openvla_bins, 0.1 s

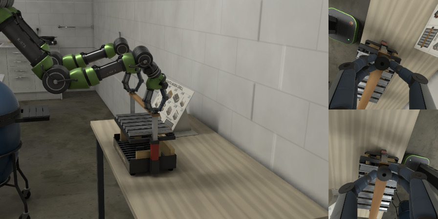R -37 -4 1588, -3 96 27, -81 13 -57, 24, tips 0 -20 144, 12 20 146, -12 21 147. L -163 -105 1948, -4 96 27, 82 -12 56, 24, tips 0 20 144, 12 -22 146, -12 -20 146. Base. Camera 728, 2 -96 -26

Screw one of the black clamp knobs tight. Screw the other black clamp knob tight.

128 128 128 129 103 120 49 128 125 129 128 130 129 128 131 129 128 128 128 128 104 122 44 128 133 129 128 124 129 128 124 129 128 128 128
